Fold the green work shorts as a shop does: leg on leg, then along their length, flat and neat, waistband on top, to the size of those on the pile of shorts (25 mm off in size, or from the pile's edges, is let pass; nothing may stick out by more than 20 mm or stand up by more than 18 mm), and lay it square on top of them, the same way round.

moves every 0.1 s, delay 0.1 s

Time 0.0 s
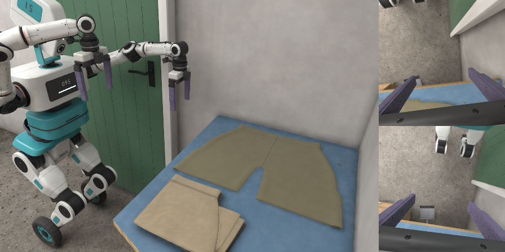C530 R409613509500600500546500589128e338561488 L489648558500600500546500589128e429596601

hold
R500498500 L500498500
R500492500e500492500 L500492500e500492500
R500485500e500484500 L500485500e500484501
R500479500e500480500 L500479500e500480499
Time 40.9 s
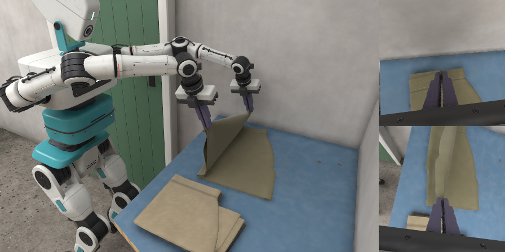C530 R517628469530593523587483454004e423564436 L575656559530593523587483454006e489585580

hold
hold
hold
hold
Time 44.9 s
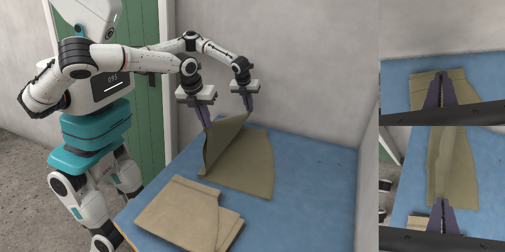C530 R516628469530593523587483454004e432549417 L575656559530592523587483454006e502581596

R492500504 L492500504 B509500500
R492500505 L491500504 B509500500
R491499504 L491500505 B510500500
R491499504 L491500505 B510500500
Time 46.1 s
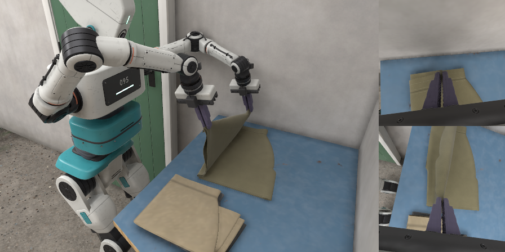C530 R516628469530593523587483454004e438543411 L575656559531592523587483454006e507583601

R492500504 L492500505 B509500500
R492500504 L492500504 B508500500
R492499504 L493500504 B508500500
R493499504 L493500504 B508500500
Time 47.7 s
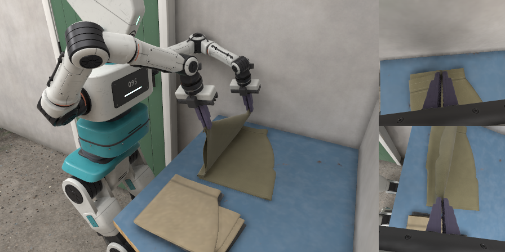C530 R517628469530593523587483454004e442540408 L575656559530593523587483455006e510585603

hold
hold
hold
hold
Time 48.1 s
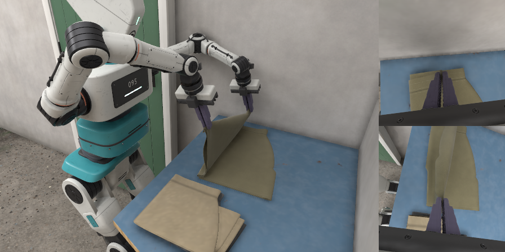C530 R517628469530593523587483454004e442540408 L575656559530593523587483454006e510585603

hold
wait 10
R505501497 L501501499501500501500
R510502494 L502502499501500502500
R513503493 L504503498501500503500
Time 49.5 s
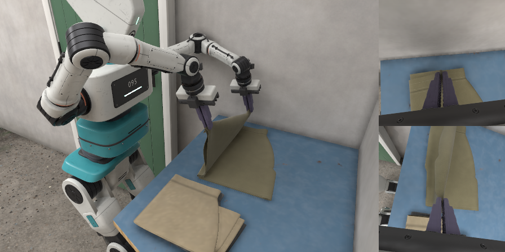C530 R519628468530593523587483454004e443541407 L575656559528593524588485454006e511585602

R515503493500500500500 L504503498502500503500
R516503492500500501500 L504504498502500503500
R517504491 L504504498502500503500
R519504490 L505504498502500504500
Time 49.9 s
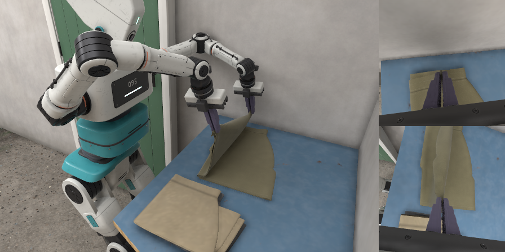C530 R525629465529593523588485454004e447544407 L577658558524593526588490454006e513584598

R520505490 L505505498502500504500
R520507489501500500500 L505505498502500504500
R521508489 L504505497503500505500
R522510489500500500500 L504506497503500505500
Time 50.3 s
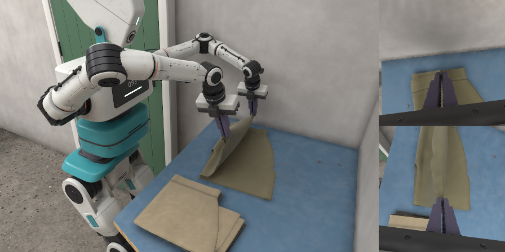C530 R535633460528593524588486454004e453552406 L579660557517594530589499454006e519582591

R522512489 L505507497503500505500
R521514489 L505507498502500505500
R520517489500500500500 L505507497502501504500
R520519489e513517506 L504508497503501504500
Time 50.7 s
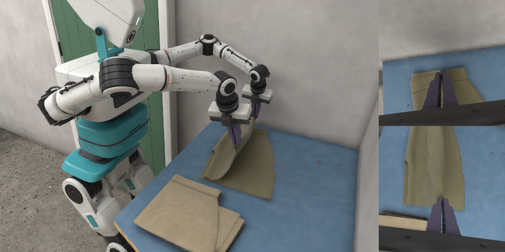C530 R544639455527593524588486455004e460561407 L581664555510594533588507454006e523583584

R520520490 L504508498503500505500
R518521491 L503509499503500505500
R516522492 L503508498502500504500
R515523492 L502508498502500505500
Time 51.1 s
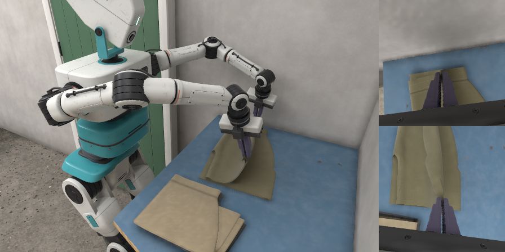C530 R552649451527593525588487455004e465569410 L583667554503593537588515454006e526585577

R514523493 L502508498503500505500
R512522494 L503508498503500504500
R510521494 L502507499502500503500
R508521496 L501506499502500503500
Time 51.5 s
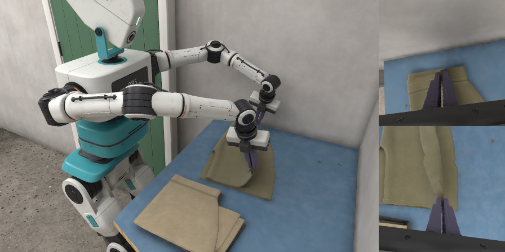C530 R558659448527593525588487455004e469579412 L584671554497591540586523455006e529587570

R507520497 L501506499502500504500
R507518497 L502506499502500503500
R506517497 L501506500501500503500
R504516498 L501505500501501503500
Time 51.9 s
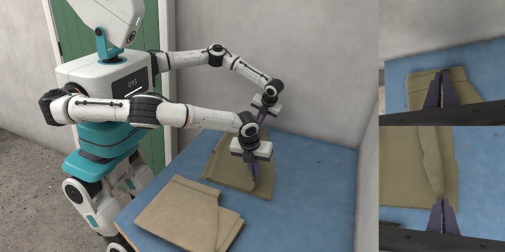C530 R561668447527593525588486455004e471586414 L585674553492590542585528456006e531590565

R504515498 L500505500502500503500
R504514498 L500504500502500502500
R503513499 L501504500501500502500
R502510499 L501504500501500502500
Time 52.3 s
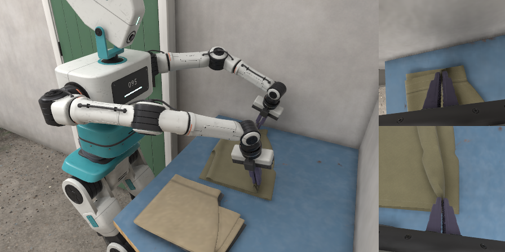C530 R562674446527593525588486455004e473591416 L585676553489589544584532456006e531593561

R502509499 L500503500501500502500
R501506499
R500502500
hold
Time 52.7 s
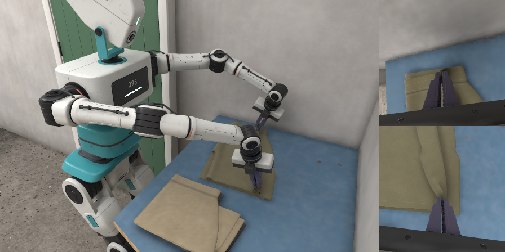C530 R563676446527593524588486455004e473593417 L585676553487588545583534457006e532594559

hold
R498495501 L500498501e500495498
R497490502500501501500 L499495502501500501500
R495486502 L497492501
R495485503501500501500 L497492502501500501500
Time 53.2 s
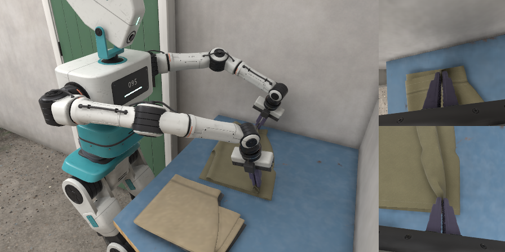C530 R562674446527593524588487454004e472590415 L584675553487588545583535457006e532592559

R494483503 L497491502501500502500
R493482504501500501500 L497490502
R492480504 L496489502501500501500
R491479504500500502500e495482497 L495489503501500502500
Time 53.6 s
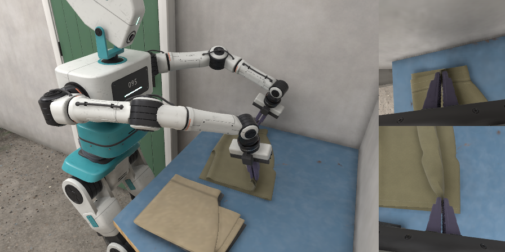C530 R559667448526593525588488454004e471585413 L583671554486588546583536457006e531590560

R490477505500500502500e494479498 L495489503
R488476506501500502500e493479496 L494488504501500502500
R486474507501500502500 L493487504
R484473508502500502500 L493486504501500502500
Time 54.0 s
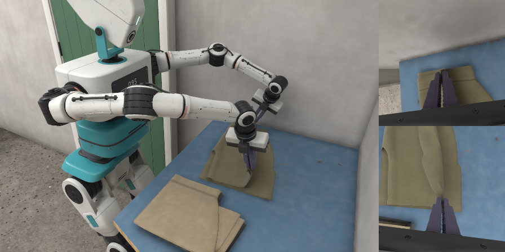C530 R554655450524594526588490454004e467574411 L581666556483587547582539457006e531586563

R482472510502500502500 L492486505502500502500
R481472510501500503500 L491487504502500502500
R479472512501500503500 L490486505501500503500
R477472512502500503500 L489486506501500503500
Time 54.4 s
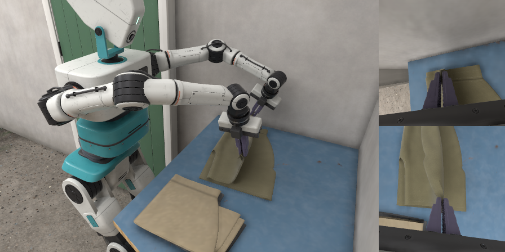C530 R546643454521594527588494453004e462564408 L577659557482585549581542458006e529584567

R476474513502500503500 L489487505501500502500
R475476513501500503500 L488488506501500502500
R474479514501500503500e487481499 L488490507501500503500
R475481514502500503500e487483499 L488491507
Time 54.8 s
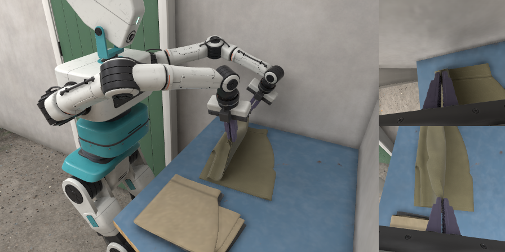C530 R536633459518594529588498453004e458558407 L573654560479584550580544458006e528581571

R475485513502499503500e488486498 L488492506501500502500
R475487513501499503500 L487493506502500502500
R476489513501500503500 L488494506501500502500
R477491512501500503500 L488495506501500502500
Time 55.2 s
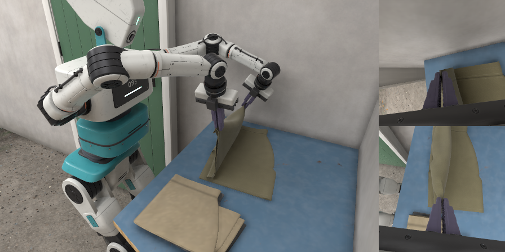C530 R524625466514594531588503453004e451550406 L566650563477583551578547459006e526579577

R479493511501500502500 L489496506
R480494510502500502500 L490496506e496496508
R481494510 L490497506501499502500e495495507
R483495509501500502500 L491497504
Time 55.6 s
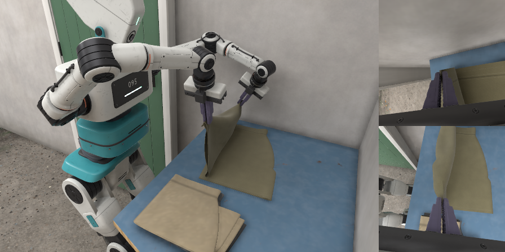C530 R514622471511594533588506453004e447546404 L562649566476582552577549459006e524578580

R485496508 L492498504
R487497507501500502500 L493498504500500501500
R492498504
hold
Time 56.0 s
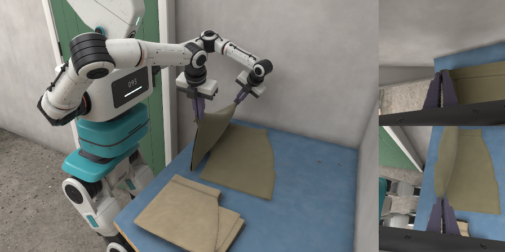C530 R509621474509594534588508453004e445545404 L559648567474581552577550460006e522578583

hold
hold
hold
hold
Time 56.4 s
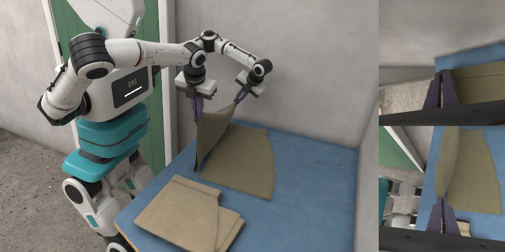C530 R508620474509594534588509453004e445545404 L558648567474581552577550460006e522578583

hold
hold
hold
hold
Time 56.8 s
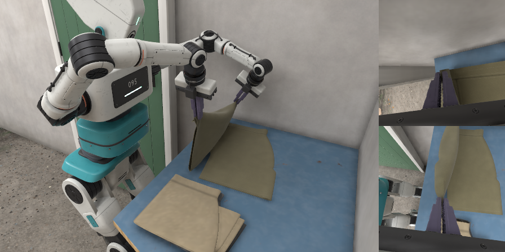C530 R508620474509594534588509453004e445545404 L558648567474581552577550460006e522578583

hold
hold
hold
hold
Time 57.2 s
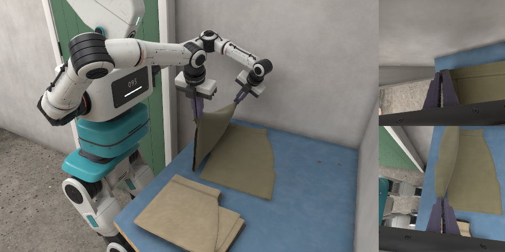C530 R508620474509594534588509453004e445545404 L558648567474581552577550460006e522578583

hold
hold
hold
hold
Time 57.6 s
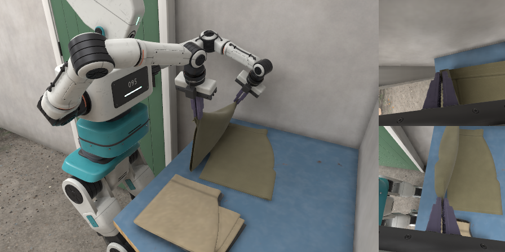C530 R508620474509594534588509453004e445545404 L558648567474581552577550460006e522578583

hold
hold
hold
R501500499
R503500499 L501501500
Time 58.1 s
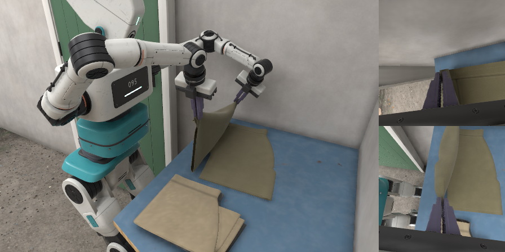C530 R508620474509594534588509453004e445545404 L558648567474581552577550460006e522578583

R504500498 L502501499
R504500498 L502501499
R504500498 L502501499
R504500497500499500500 L502501499
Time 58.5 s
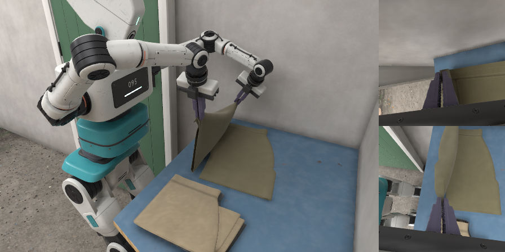C530 R510621474509594534588509453004e446546404 L559648567474581552577550460006e523578582

R504501497 L502501498
R505502497499500499500 L503502498
R506502496 L503502499
R507502496 L503502499
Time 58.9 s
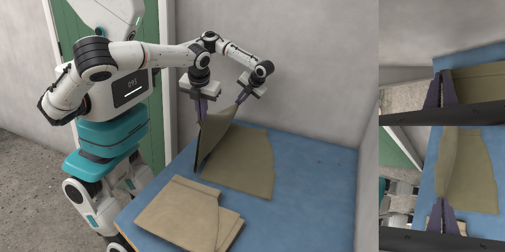C530 R512621472509594533588507454004e447546404 L560649566474581552577550460006e524579580

R507504496 L504502498
R508506495 L504503498
R509507495500500499500e504503501 L504504498
R510509495e504503502 L505505497
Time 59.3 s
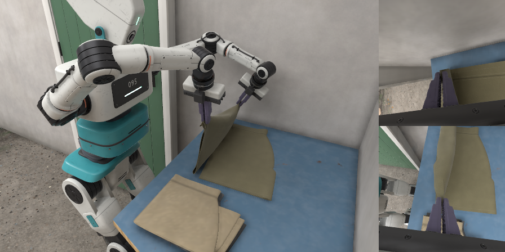C530 R516624470510594533589507454004e449548404 L562650565474581552577550460006e525579578

R511511494499500499500 L505505497
R512513494499500498500 L506506497
R513514493499500498500 L506507497
R514516492499500498500 L506507496500501499500
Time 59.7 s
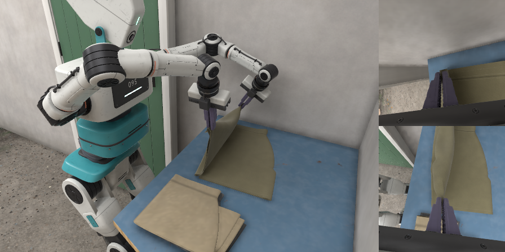C530 R521629467512594532589505454004e452551405 L565653564474581552577550460006e526581575

R515517492499500498500 L507508496
R515518492499500498500 L507508496
R516519491499500498500 L507508496
R516520491499500498500 L508509496499500499500
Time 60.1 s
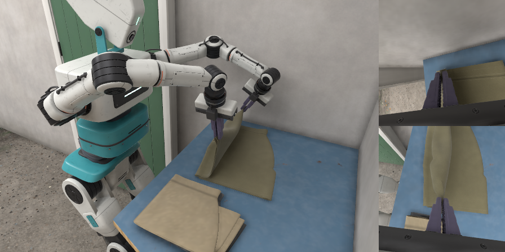C530 R528638464514594531589502454004e456557405 L568657562475582552577549459006e528582572

R516519492499500498500 L508509497
R516519492499501498500 L507508497
R516519491499501498500 L507508496500500499500
R516519491499500498500 L507509496
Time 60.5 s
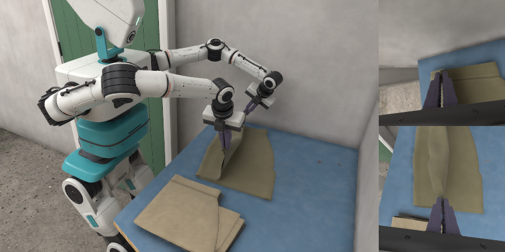C530 R535646460516594529589499454004e460563406 L571661560476582551578548459006e529585569

R516518491 L507509496499500499500
R516517492500500498500 L507509497
R515517492499500498500 L507508496500500499500
R515517492499500498500 L507508496500500499500
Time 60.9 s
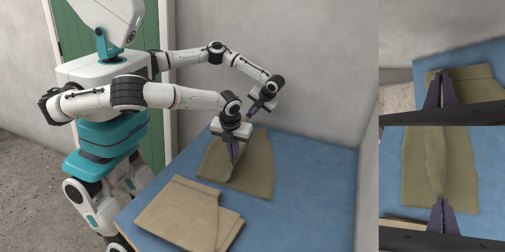C530 R542654456518594529589497454004e464570407 L574665559477583551578547459006e530587565

R514516492 L507508497
R513516493499500498500 L506508497499500499500
R513515493e507510507 L505508497
R513515493499501498500 L506507497500500499500
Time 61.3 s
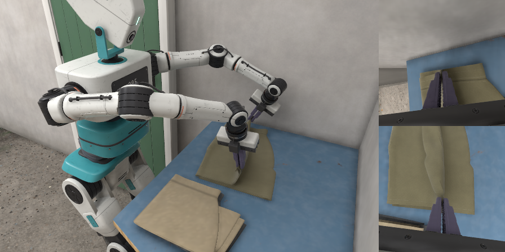C530 R548662453520594528589494455004e467576409 L577668557478584550579545459006e531590562

R512514494 L506507497500501499500
R511514494499500499500 L505507497
R511513494499500499500 L505507498500500499500
R510512495 L504507498
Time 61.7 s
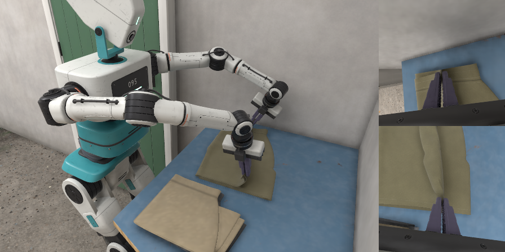C530 R553668451521594527589493454004e470583412 L580672556479584550579544458006e532592559

R510511495500500498500 L504506498499500499500
R509511495499500498500 L504506498
R509510495 L504505498
R508510496499500499500 L504505498
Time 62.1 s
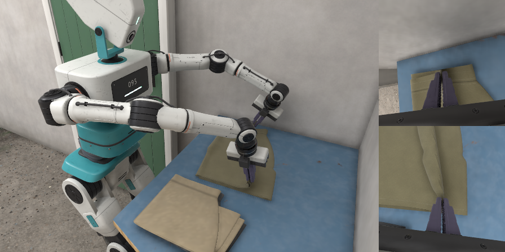C530 R557673448523594526589491455004e472588414 L581674555480585549580543458006e532595556

R507509496 L503505498500500499500
R506507497 L502504499
R503504498500501499500 L502502500
L501501500
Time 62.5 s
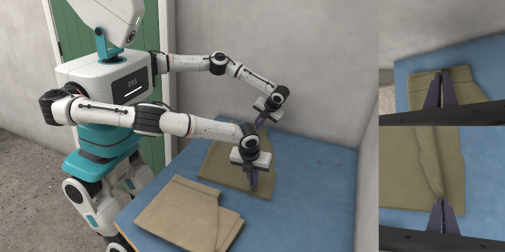C530 R560676447524594526588490454004e473592416 L583676555480585549580543458006e532596555

hold
hold
R501500499 L501500499499500499500
R502501499499500499500 L503499498499500498500e499494504
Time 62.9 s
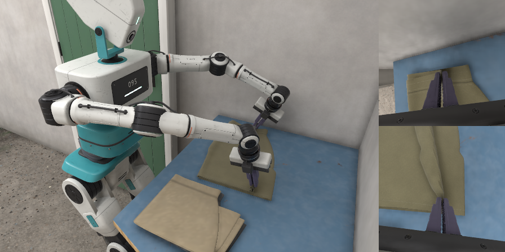C530 R560676447524593526588490454004e473592416 L583676554481585548581542458006e532596555

R502501499e499498501 L504499499498500497500e499492505
R502501499e500502501 L504500498498500496500
R502501499499500499500e501503500 L503500498498500496500
Re501500500 L503500498498500497500
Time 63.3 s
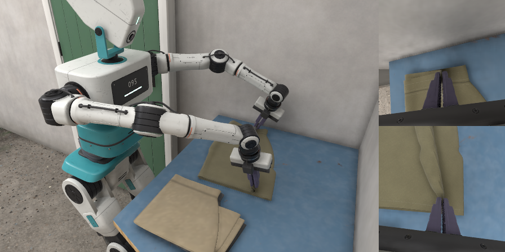C530 R561677447525593525588488454004e473592416 L584676553486588546583536457006e532593558

R501500499
hold
hold
L500500500500500499500
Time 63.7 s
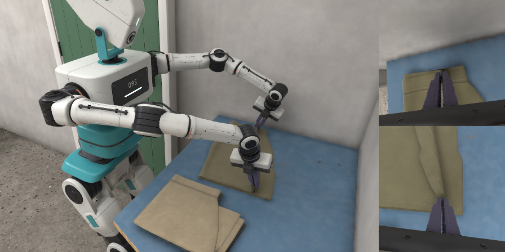C530 R561677446526593525588488454004e473592416 L585676553487588545583535457006e532593559

hold
hold
hold
R501500500500499500510 L502500500499500499510
R502500499500499499512 L503500499499500498512
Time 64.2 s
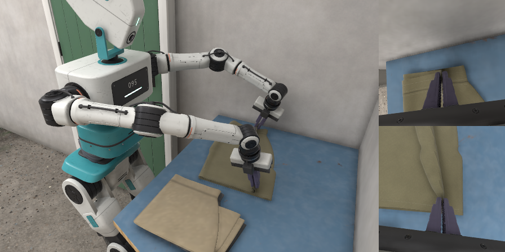C530 R561677446526593525588488454004e473593416 L585676553488588545583534457006e532593560

R503500499 L503499499499500497500
R503499498499501499521 L503499498498500497520
R503499498499501499500 L503499498498500497500
R504500498499500498509 L504499498498500496509
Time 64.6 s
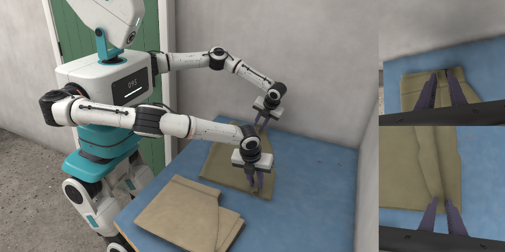C530 R562676446527593524588486454025e473593417 L586676553491590543585529456026e531591562

R504500498 L505499498498500496500
R504499498500500499509 L504499498497500496509
R504499498500500498500 L504499498497500496500
R504500498499500498507 L504499498498500496507
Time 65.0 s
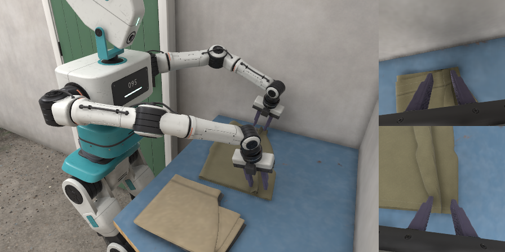C530 R564676445529593524588484455043e473593417 L588675552497592540586522455044e530590565

R504500498 L504499498498500496500
R503500499499500499505 L503499498498500496505
R503500499 L502499498499500497500
R502499498500500499500 L502499499499500498500
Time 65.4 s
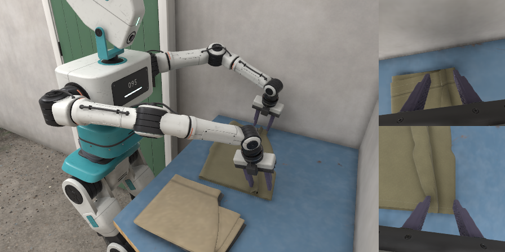C530 R565676444531592522587482455055e473593417 L589675551503593537588516454056e530589568

hold
hold
hold
R502500499499500499500 L501501500500500499500
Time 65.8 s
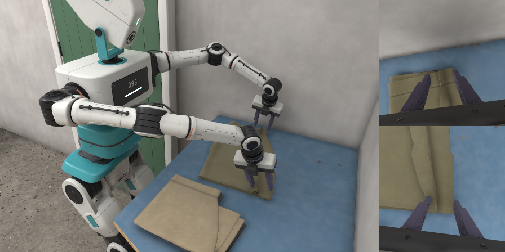C530 R566676444532592522587481455055e473593417 L590674551504593536588514454056e530589569

R503500499 L501502500499500498500
R503500499499500498500 L500503499498500498500
R504500499 L500503499498500497500
R505500497499500498500 L501502499499500497500
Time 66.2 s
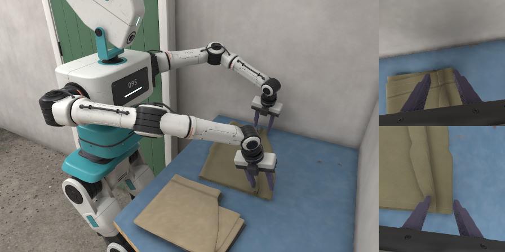C530 R567676443534592521587478455055e473593417 L590676550507594534588510454056e529589571

R505500498499500498500 L501503498499500497500
R505500497499500497500 L501503497498500497500
R505500497498500497500 L502503497498500496500
R506499497498501497500 L503502496498500496500e498496504
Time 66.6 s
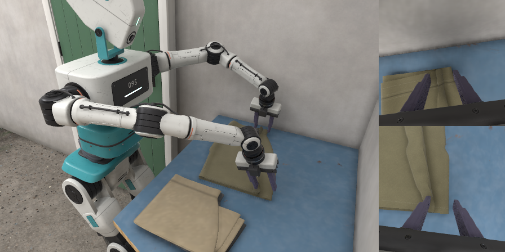C530 R570676442537591519586474456055e473594417 L591677549512594532589504454056e528589573

R506499498499500497500 L503502495498500496500
R506500497499500497500 L504502492498500497500
R507500496498500497500 L505502490498500499500
R507499497498500497500 L507500488498500499500
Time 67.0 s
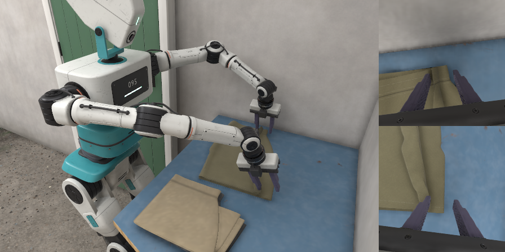C530 R573676441542589517584469456055e473594418 L593678546516594530589499454056e528588572

R507499497498500497500 L507499486498500499500
R507499497498500496500 L507499485498500500500
R507499497498500496500 L508499484498500500500
R507498497498500497500 L509499482
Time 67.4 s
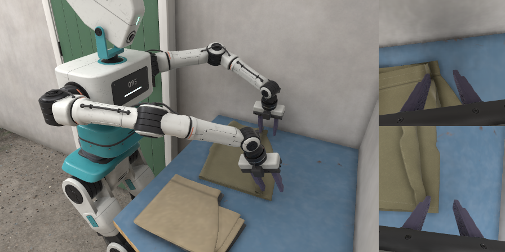C530 R576675439546587514583463457055e473594418 L596677540517595527589497454056e530589567

R508498497499500497500 L509499481499500499500
R507499497499500497500 L508499482498500499500
R507499498498500497500 L508500482
R507499498498500497500 L508500482498501500500
